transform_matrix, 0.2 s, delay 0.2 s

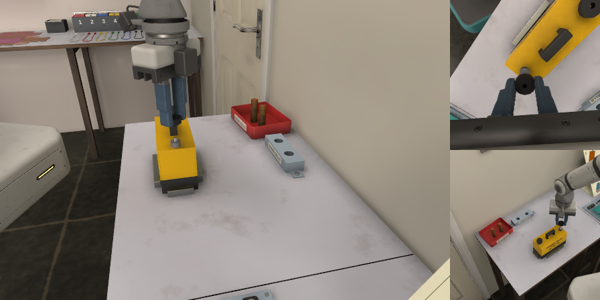R 413 166 969, -1 -1 -100, 34 94 -1, 25. Base. Camera 605 -312 1182, -18 86 -49, 98 20 -1
matrix: -0.940 0.341 -0.010 0.413 0.341 0.940 -0.007 0.166 0.007 -0.010 -1.000 0.969; gripper: 0.025
base: 0.000 0.000 0.000

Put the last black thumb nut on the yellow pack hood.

matrix: -0.940 0.341 -0.009 0.413 0.341 0.940 -0.006 0.166 0.006 -0.009 -1.000 0.940; gripper: 0.000
